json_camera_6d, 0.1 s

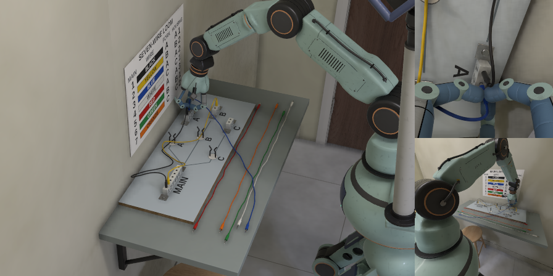R -62 -103 2105, -22 73 65, -80 -52 31, 3, tips 0 -9 131, 7 5 132, -6 9 133. Base. Camera 1254, 2 -79 -61
{"arm": {"position": [-0.062, -0.103, 2.105], "rotation": [-0.558, 0.452, -0.696, -0.800, -0.515, 0.307], "gripper": 0.003, "thumb": [0.000, -0.009, 0.131], "index": [0.007, 0.005, 0.132], "middle": [-0.006, 0.009, 0.133]}, "base": [0.000, 0.000, 0.000]}

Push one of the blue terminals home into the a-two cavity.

{"arm": {"position": [-0.062, -0.090, 2.115], "rotation": [-0.558, 0.451, -0.697, -0.802, -0.510, 0.312], "gripper": 0.006, "thumb": [0.000, 0.006, 0.120], "index": [-0.011, -0.007, 0.113], "middle": [0.013, -0.008, 0.112]}, "base": [0.000, 0.000, 0.000]}
